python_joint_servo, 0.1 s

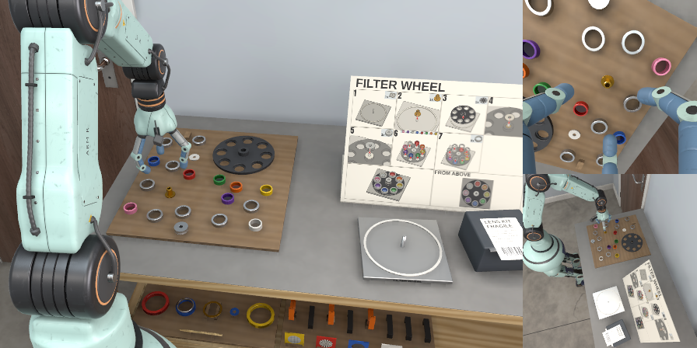R joints 3 18 109 1 45 -80, 442 -21 118, -1 0 -100, 22 97 0, 76, tips 0 -52 147, 37 22 147, -37 22 147. Torso joints 281. Base. Camera -483 -313 829, 78 5 -63, 5 -100 -2
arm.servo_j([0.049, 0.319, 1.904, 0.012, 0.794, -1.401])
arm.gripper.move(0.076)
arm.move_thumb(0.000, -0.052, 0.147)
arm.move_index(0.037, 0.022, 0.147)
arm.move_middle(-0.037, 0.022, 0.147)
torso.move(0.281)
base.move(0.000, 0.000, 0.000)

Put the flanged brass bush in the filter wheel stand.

arm.servo_j([0.050, 0.367, 1.922, 0.013, 0.729, -1.361])
arm.gripper.move(0.057)
arm.move_thumb(0.000, -0.042, 0.147)
arm.move_index(0.027, 0.016, 0.147)
arm.move_middle(-0.027, 0.015, 0.147)
